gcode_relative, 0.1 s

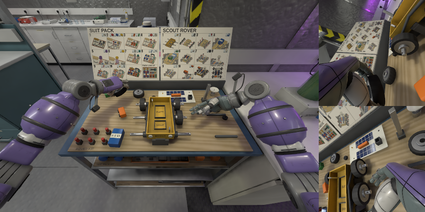R 511 -162 945, -30 90 -32, 71 -1 -70, 76, tips 15 1 124, 24 92 126, 6 92 126, -10 41 66. L 661 212 946, 62 7 -78, -50 81 -32, 63, tips 15 -8 124, 24 -86 125, 6 -86 125, -10 -43 56. Base. Head 0 45. Camera 166 0 1322, 71 0 -70, 0 -100 0

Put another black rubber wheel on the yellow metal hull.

T1 G91 G1 X0.0 Y0.0 Z0.0 A0.0 B0.0 C0.0 S75.8
T2 G91 G1 X-8.4 Y-3.3 Z2.5 A-3.4 B1.7 C1.6 S48.6
T2 M100 (thumb) 0.0 3.2 0.5
T2 M100 (index) -0.1 -1.4 0.0
T2 M100 (middle) 0.1 -1.8 0.4
T2 M100 (ring) 0.0 -0.9 -0.5
